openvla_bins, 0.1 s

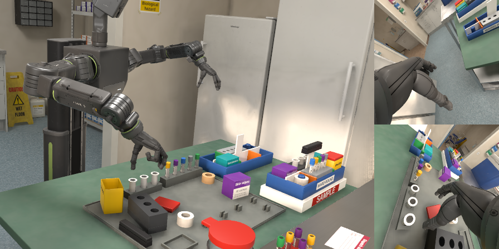R -118 122 1151, -9 96 28, 94 -2 35, 69, tips 13 -2 105, 20 80 106, 5 80 106, -8 33 55, -18 33 50. L 103 -186 1921, -9 96 26, -95 -16 27, 81, tips 13 10 103, 18 -89 104, 3 -90 105, -11 -90 102, -24 -88 86. Base. Camera 552, 9 -96 -27

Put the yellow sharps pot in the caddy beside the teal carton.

128 128 128 128 128 128 219 128 128 128 128 128 128 128 128 128 128 128 128 128 128 128 128 128 127 128 128 128 255 128 128 128 128 128 128 128 128 128 128 128 128 128 128 128 117 111 128
